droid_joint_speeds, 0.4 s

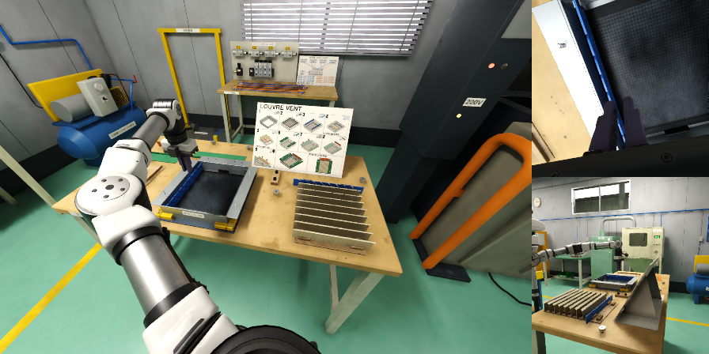R joints -52 103 94 51 77 94 17, 843 301 119, 1 0 -100, -26 -97 0, 10. Torso joints 548. Base. Head 0 39. Camera 256 0 551, 78 0 -63, 0 -100 0

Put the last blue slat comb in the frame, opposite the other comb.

[0.05, 0.06, -0.10, 0.65, -0.04, -0.03, 0.03, 0.85, 0.000, 0.000, 0.000, 0.000, 0.00, 0.00]
